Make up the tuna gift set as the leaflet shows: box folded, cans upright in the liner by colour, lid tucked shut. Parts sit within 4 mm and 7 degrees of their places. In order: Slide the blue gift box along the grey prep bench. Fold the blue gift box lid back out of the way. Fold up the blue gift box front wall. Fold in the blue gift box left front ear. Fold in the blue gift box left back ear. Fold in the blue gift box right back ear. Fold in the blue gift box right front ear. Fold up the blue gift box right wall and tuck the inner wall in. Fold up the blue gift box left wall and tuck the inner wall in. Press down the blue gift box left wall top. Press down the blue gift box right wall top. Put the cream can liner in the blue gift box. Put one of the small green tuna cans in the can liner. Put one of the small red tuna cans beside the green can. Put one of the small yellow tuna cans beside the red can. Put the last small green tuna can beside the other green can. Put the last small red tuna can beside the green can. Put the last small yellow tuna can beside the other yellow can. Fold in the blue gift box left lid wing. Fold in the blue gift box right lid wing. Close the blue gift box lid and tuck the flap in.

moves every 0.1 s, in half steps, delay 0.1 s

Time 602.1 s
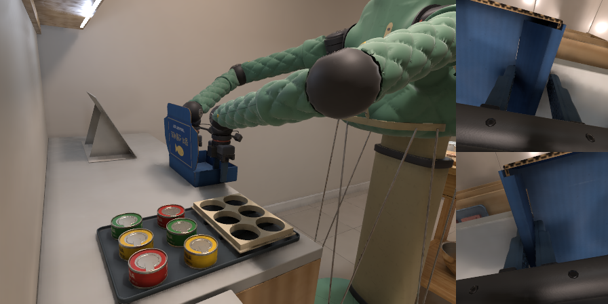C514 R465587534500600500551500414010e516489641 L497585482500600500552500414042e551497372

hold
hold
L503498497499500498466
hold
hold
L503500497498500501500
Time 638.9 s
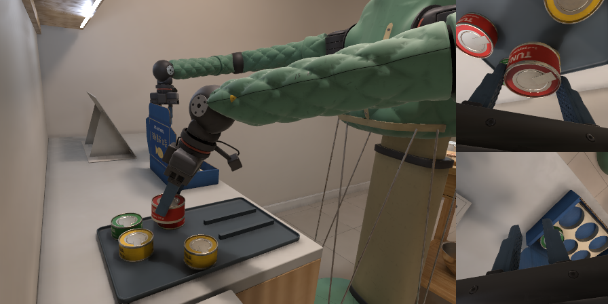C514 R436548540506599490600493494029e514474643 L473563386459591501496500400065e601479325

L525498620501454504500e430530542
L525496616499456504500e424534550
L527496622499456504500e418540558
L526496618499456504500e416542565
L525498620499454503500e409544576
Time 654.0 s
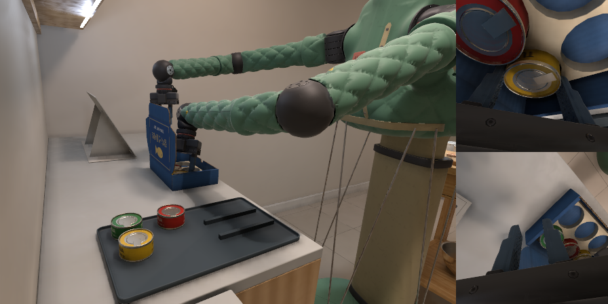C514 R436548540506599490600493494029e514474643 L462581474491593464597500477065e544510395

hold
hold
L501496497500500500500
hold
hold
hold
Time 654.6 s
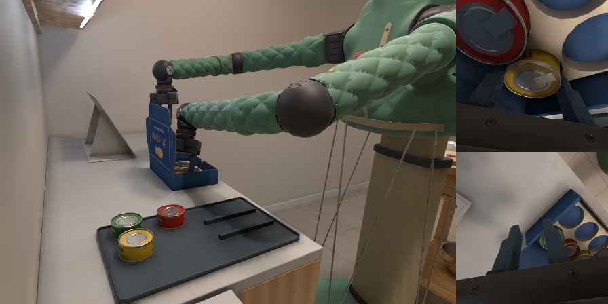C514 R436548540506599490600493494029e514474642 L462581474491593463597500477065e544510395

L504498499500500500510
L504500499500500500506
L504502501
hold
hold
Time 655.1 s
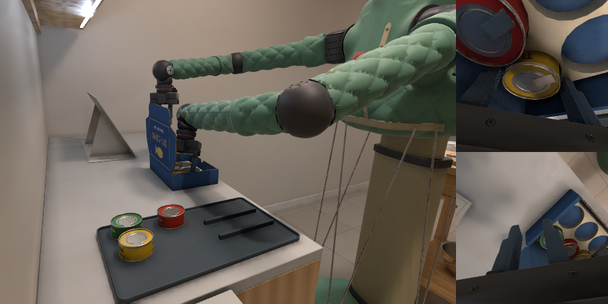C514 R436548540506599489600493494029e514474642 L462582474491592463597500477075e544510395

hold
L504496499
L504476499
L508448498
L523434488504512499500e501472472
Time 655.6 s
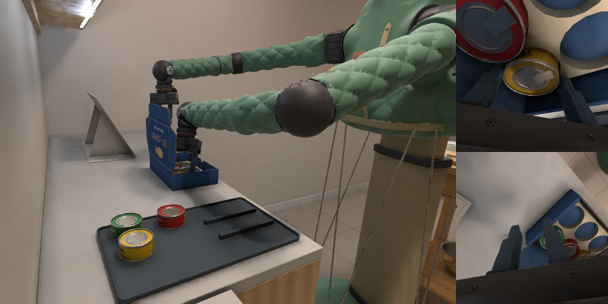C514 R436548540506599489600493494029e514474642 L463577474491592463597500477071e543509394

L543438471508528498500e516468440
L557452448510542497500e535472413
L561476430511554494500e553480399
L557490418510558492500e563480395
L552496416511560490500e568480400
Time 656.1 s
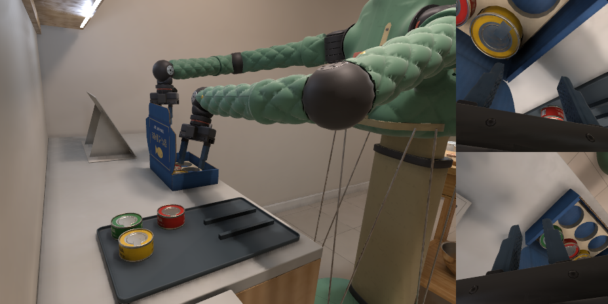C514 R436547540506599490600493494029e514474642 L476567460482595476581500441071e555501368

L543500412511560488500e569476408
L529500408509558489500e564474420
L507500399507558489500e557470431
L485498397507558489500
L462496397505554488500
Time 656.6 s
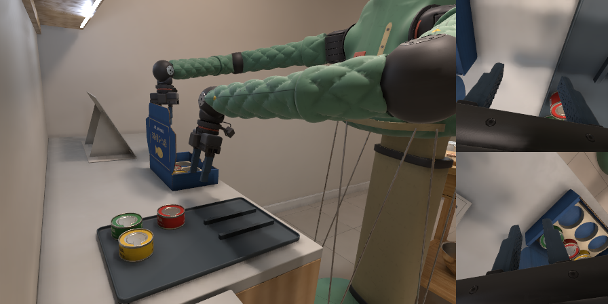C514 R436548540506599489600493494029e514474643 L480568435484598493537500407071e573492346

L446498400503550489500
L434498406503548489500
L427496406501546489500e477484514
L425496407499546490500e466484524
L425498407499546492500e460490532
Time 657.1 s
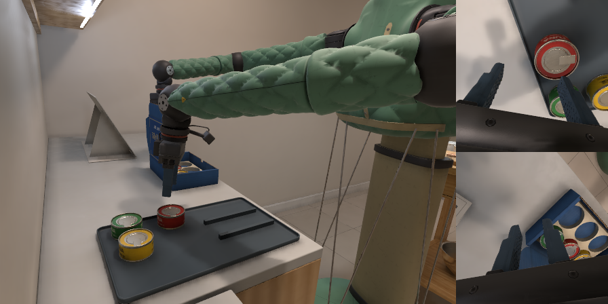C514 R436548540506599490600493494029e514474643 L462568409493600500494500400071e573487344

L428504408499546492500
L430508409497544490500
L453508440496530495500
L482502476497512499500
L501498496
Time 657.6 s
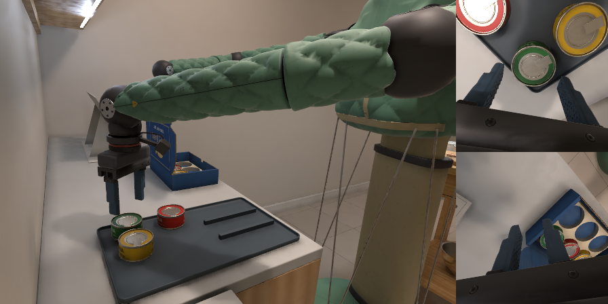C514 R436548540506599490600493494029e514474643 L447570391500600500464501407071e566486351

hold
hold
hold
hold
L502500499
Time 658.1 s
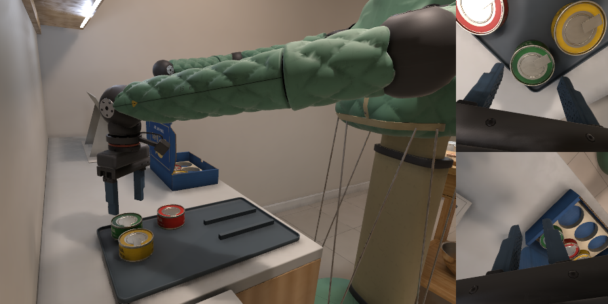C514 R436548540506599489600493494029e514474643 L447570392500600500464500407071e565486351

hold
hold
hold
L502516499500500500513
L499536498
L499540498
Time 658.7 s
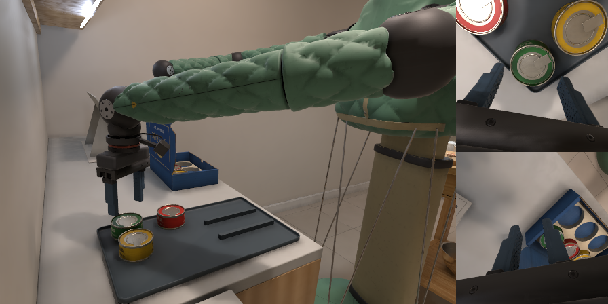C514 R436548540506599489600493494029e514474643 L447574392500600500464500407079e565488352

L501530497e483520525
L503526501e483518525
L504522499e483520525
L504512499e484516522
L504504499
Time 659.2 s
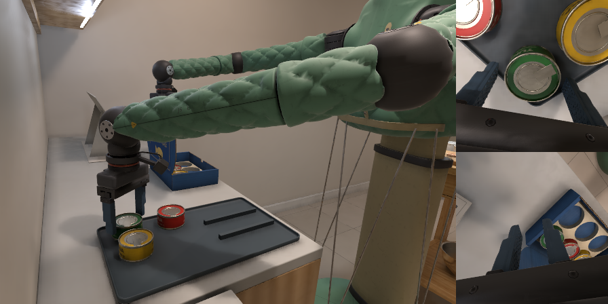C514 R436548540506599489600493494029e514474643 L447581391500600500464500407084e564491353

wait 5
L504496499
hold
hold
hold
L502496499501500502474
hold
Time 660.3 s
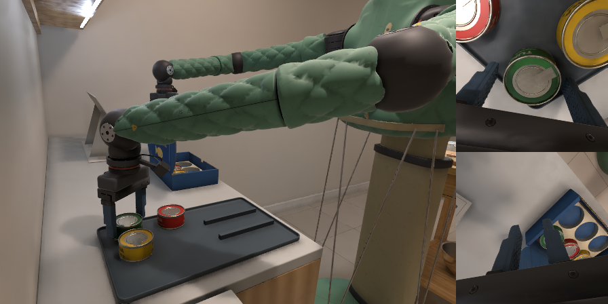C514 R436548540506599489600493494029e514474643 L447582392500600500464500407084e564491353

L503498497500500500500
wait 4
L502498499500500500490
hold
hold
L504482499
L504452499
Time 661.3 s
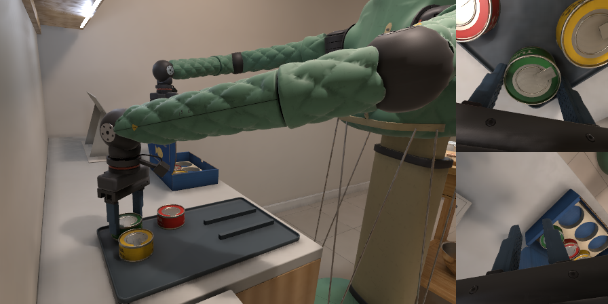C514 R436548540506599489600493494029e514474643 L447581391500600500464500407065e565491353

L508424506500498500500
L521412520500494500500e492468496
L543424541499484498500e501472491
L565456565499474498500e506490492
L579484581501468496500e507506496
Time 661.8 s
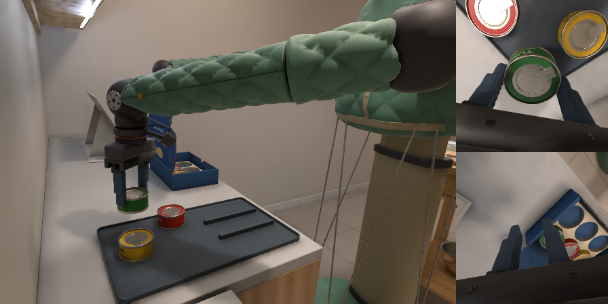C514 R436548540506599489600493494029e514474643 L453564398500600499472499404065e569483347

L584494588501466496500e506512498
L584498590501466496500e501518504
L585500592501466496500e498522507
L578498592503466495500e492522513
L576500597503462495500e485524520
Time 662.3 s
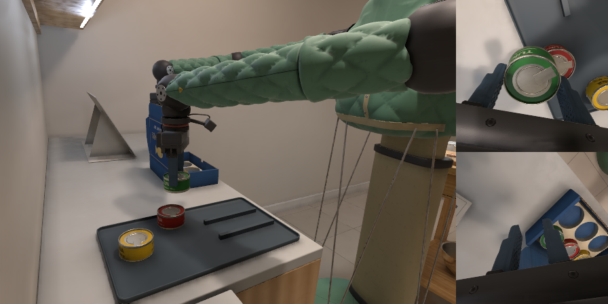C514 R436548540506599489600493494029e514474643 L474563422503600500503499400065e572485345

L565498603501460496500
L551500612501456496500
L532498618503452495500
L512496620503450495500e444532567
L492498618503450497500e437526577
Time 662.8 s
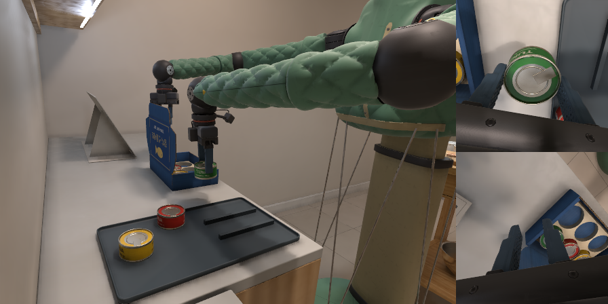C514 R436548540506599489600493494029e514474643 L487563451507600503543500409065e563492355

L473496616503450497500
L461496612506452498500
L453496608506452498500
L450496605504452499500e442524601
L446496606504452499500e444518605
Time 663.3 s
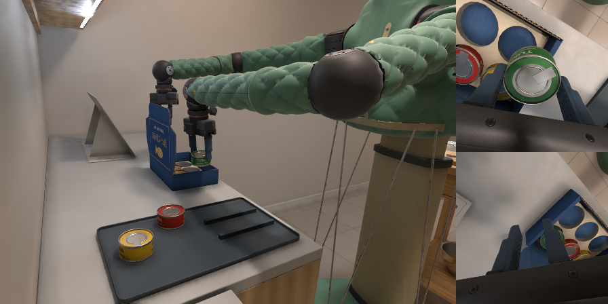C514 R436548540506599490600493494029e514474643 L477563482508599509579500438065e548499378

L444498605504454501500e450518605
L444504607504454501500e454524612
L448508597504462501500e460522610
L452512585503474501500e465516606
L465510560503486501500e475512584
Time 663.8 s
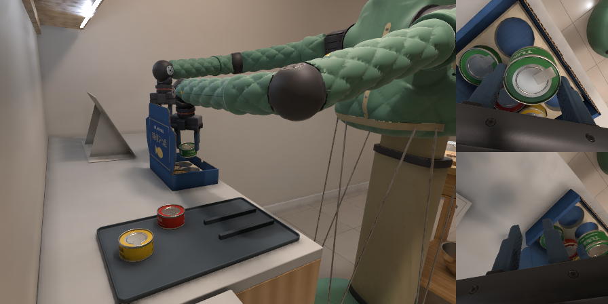C514 R436548540506599489600493494029e514474642 L462565510505599515596499473065e537503404

L484502528
L498498501
hold
hold
L504514499
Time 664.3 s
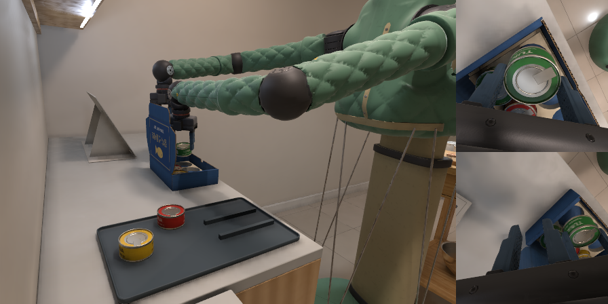C514 R436547540506599490600493494029e514474642 L459567516504599516597500477065e536503408

L504530499
L504538499
L503536497
L505532496
L503522497498500501500
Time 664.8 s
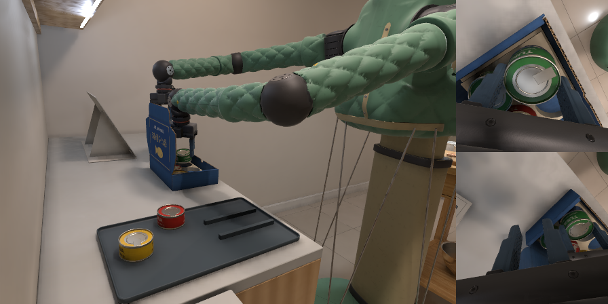C514 R436548540506599489600493494029e514474642 L459576516504599516597500477065e538508409

L503512495494500502500
L503506495492500502500
L501506497485500505500e484486535
L503510501477500506500
L503512503480500504500
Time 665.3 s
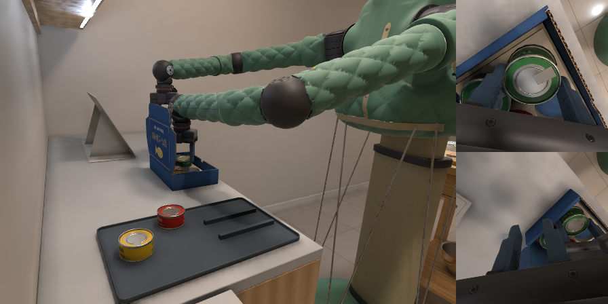C514 R436548540506599490600493494029e514474643 L459580515501600506597500476065e535506413

L503512503
L502504499
L504500499501500502500
hold
hold
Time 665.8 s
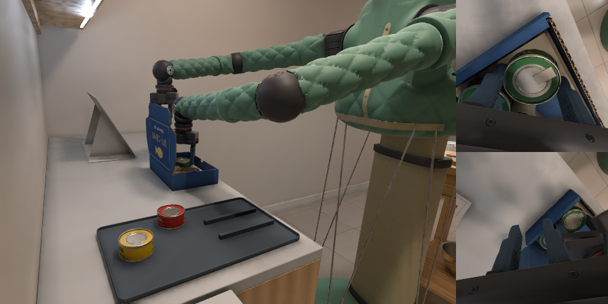C514 R436548540506599490600493494029e514474642 L459582516500600500597500477065e535506415

L504496499
hold
hold
hold
L502496499500500500510
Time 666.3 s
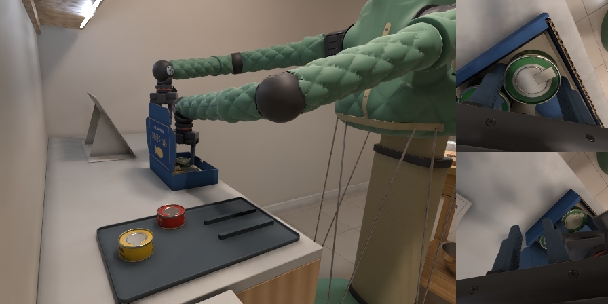C514 R436548540506599489600493494029e514474642 L459582516500600500597500477065e535506415

L502498499500500500506
L502502499
hold
hold
L504496499
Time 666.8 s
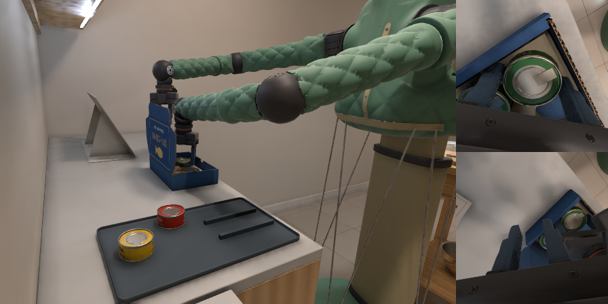C514 R436548540506599489600493494029e514474642 L459582516500600500597500477071e535506415

L504494499
L503472497
L505444496
L516432472500510500500
L533440439500526500500e506468441
L546460409500538500500e518472414
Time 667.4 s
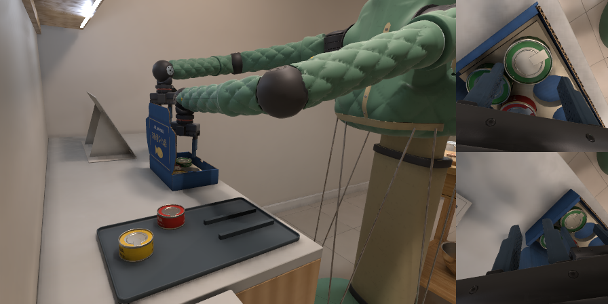C514 R436548540506599489600493494029e514474642 L462571510499600500595500468071e535500406

L554476390500544500500e531482402
L560492386499546498500e541490400
L560496386499548498500e544488404
L558500387499550498500e551486404
L558500380499550498500e557486404
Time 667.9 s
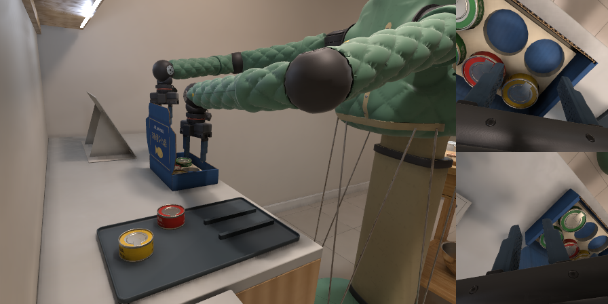C514 R436548540506599490600493494029e514474643 L477568480499600500573501431071e548495376

L553496380499550498500e559482409
L548498377499550498500e562480412
L531498374500552500500e561478421
L509498373500554500500e554478434
L486498374499554498500e543478450
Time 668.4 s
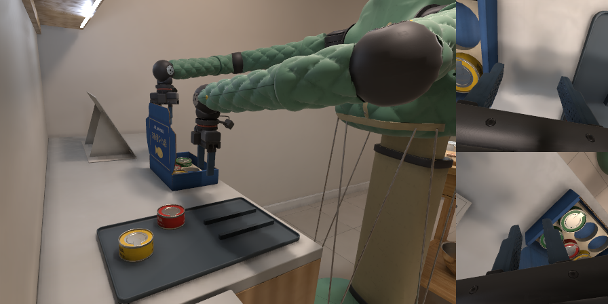C514 R436547540506599490600493494029e514474643 L485568447499600500533500406071e565488351

L470498382499552498500e529480467
L458498383500550500500e522482476
L453500383498550501500
L451504383498550501500
L451508388500550500500
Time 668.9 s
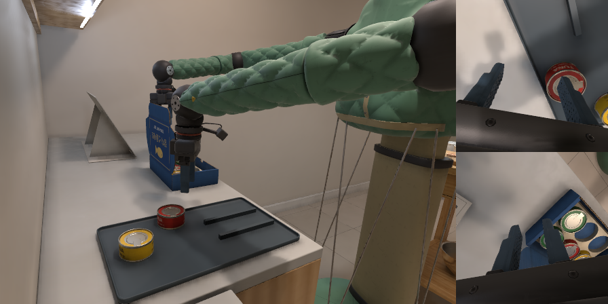C514 R436548540506599489600493494029e514474643 L474569416500600500485500401071e574482342

L469506424500534500500
L489502466
hold
hold
hold
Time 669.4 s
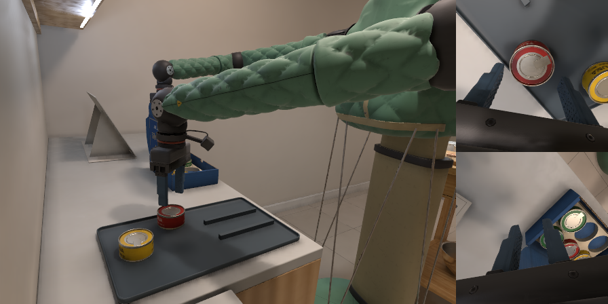C514 R436548540506599489600493494029e514474643 L469570406500600500471500404071e575482341

hold
L501518497500500500514e484510516
L501536497
L499538498
L502532499
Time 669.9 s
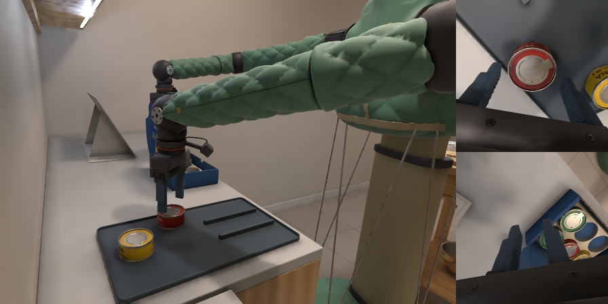C514 R436548540506599490600493494029e514474643 L469576406500600500471500404085e574484343

L502526499
L504524499
L504514499
hold
hold
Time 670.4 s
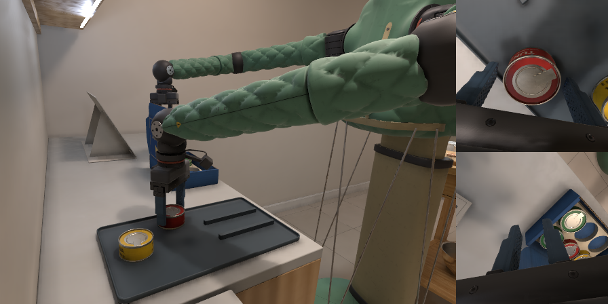C514 R436548540506599489600493494029e514474643 L469582406500600500471500404085e574487344

L502496499501500502473
hold
L502498499
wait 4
L504498499500500500490
hold
hold
L502492499
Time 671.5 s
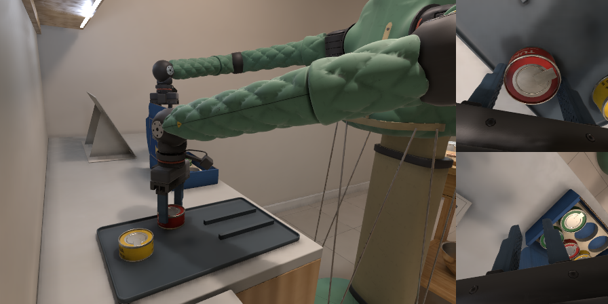C514 R436548540506599489600493494029e514474643 L469582406500600500471500404065e574487344

L502468499
L504438501e490476501
L511418513500492500500e489466499
L521416533499484498500
L538440565499470496500
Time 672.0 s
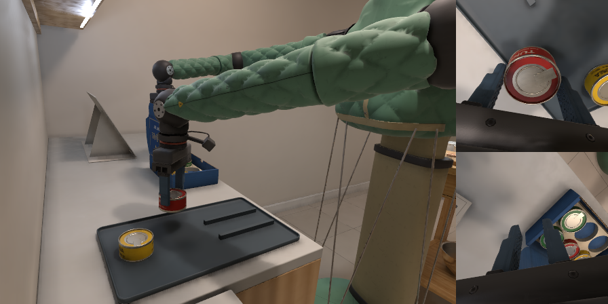C514 R436548540506599489600493494029e514474643 L472565411500600499479499402065e575480341

L551470591501456496500
L555490604500450494500e469516529
L554496607502448493500e465518535
L550498614503444495500e459526543
L540498611503444495500e457530548
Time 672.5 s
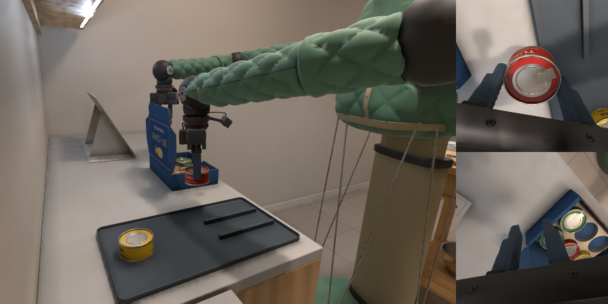C514 R436548540506599489600493494029e514474643 L484563437504600501523500403065e569483347

L528498611503442495500e453536555
L511496612503440495500e447534564
L491496608504440494500e445532570
L474496607505440496500e442534580
L463498607505440496500e443534584
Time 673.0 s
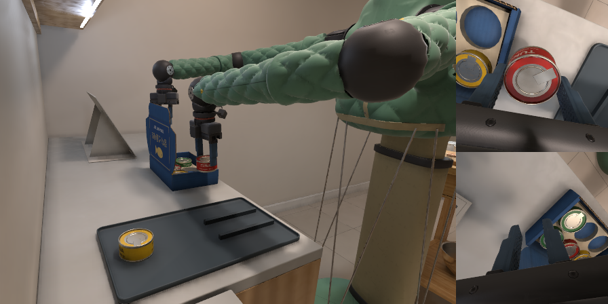C514 R436548540506599489600493494029e514474643 L484563466508599507570500429065e556490362

L456498605506440498500e444532588
L454500603506440498500e449532590
L454506599506444500500e454534591
L456510592504458501500e458532591
L460512576503474501500e464524583
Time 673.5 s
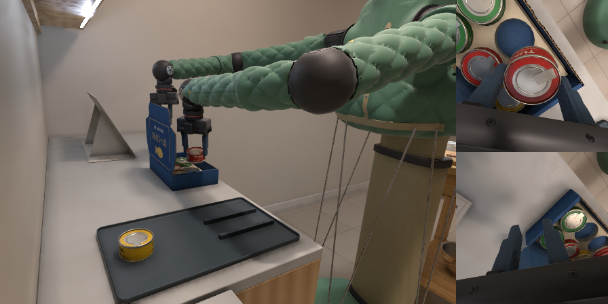C514 R436548540506599489600493494029e514474643 L472565494505599514596500472065e544497384

L475506546
hold
hold
hold
hold
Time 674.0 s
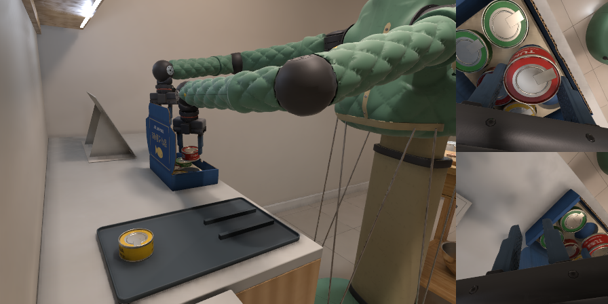C514 R436548540506599490600493494029e514474642 L468566500503599515597500477065e541498389

L502498499
hold
L500498500
hold
hold
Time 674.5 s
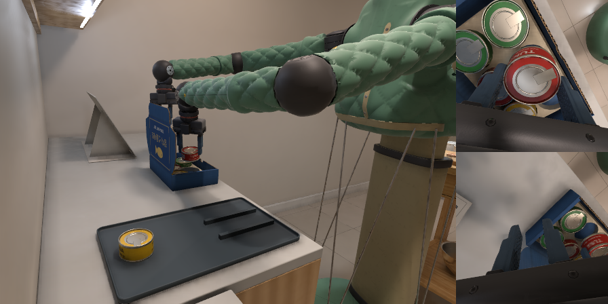C514 R436548540506599489600493494029e514474643 L468567500503599515597500476065e541498390

hold
L503514497
L506532498
L506540498500498500500
L504536499
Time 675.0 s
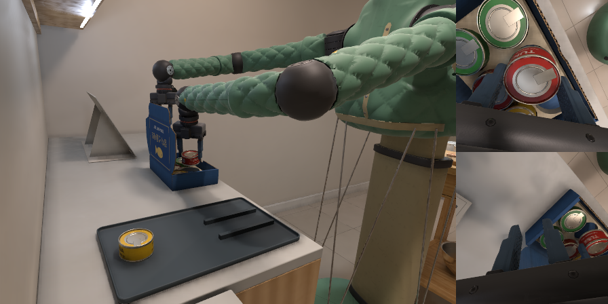C514 R436548540506599489600493494029e514474642 L468574500503599515597500477065e542502391

L504530499
L504520499
L503512495496500501500
L502506493492500502500e488494521
L501506497485500505500
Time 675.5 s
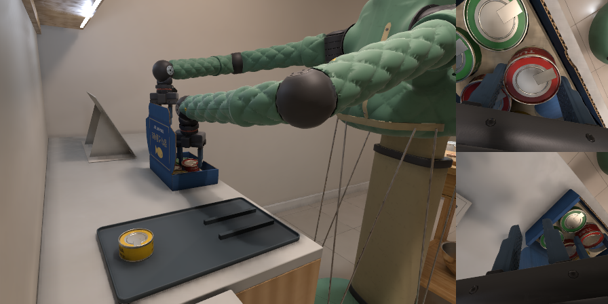C514 R436548540506599490600493494029e514474643 L468579499503599512597500477065e542504392

L501510504478500505500
L504514505480500504500
L505512503
L504504501496500501500
L504502499
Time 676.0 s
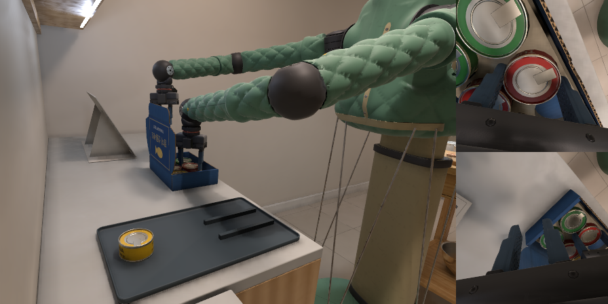C514 R436548540506599489600493494029e514474642 L468582500500600500597500477065e539501397

hold
hold
L502496499
hold
hold
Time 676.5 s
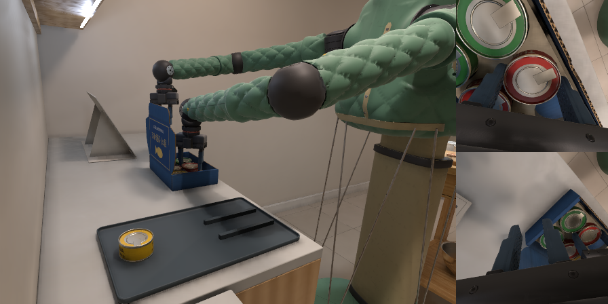C514 R436548540506599489600493494029e514474642 L468582500500600499597500477065e539501398

hold
L504498499500500500510
L503500497500500500506
L503502497
L503502497
hold
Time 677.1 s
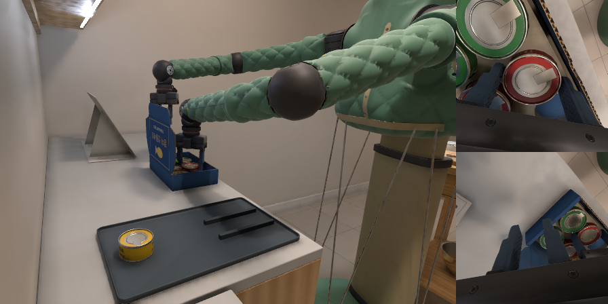C514 R436548540506599489600493494029e514474642 L468583500500600500597500477071e539502397

hold
L502494499
L502472499
L503442497501502502500
L515432470501514502500e501470472
